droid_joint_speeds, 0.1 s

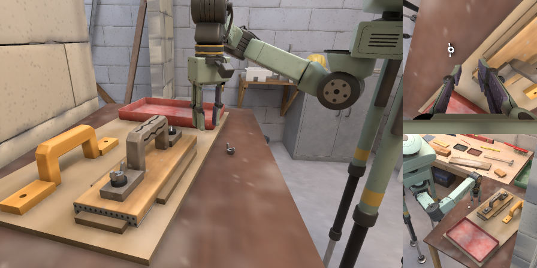R joints 11 107 -72 111 -67 100 -40, 507 314 981, -1 0 -100, 57 82 -1, 35. Torso joints 618. Base. Camera 266 811 1169, 42 -82 -38, -88 -47 2

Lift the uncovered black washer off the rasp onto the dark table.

[-0.27, 0.11, -0.25, -0.85, -0.09, 0.05, 0.22, 0.71, 0.000, 0.000, 0.000, 0.00]
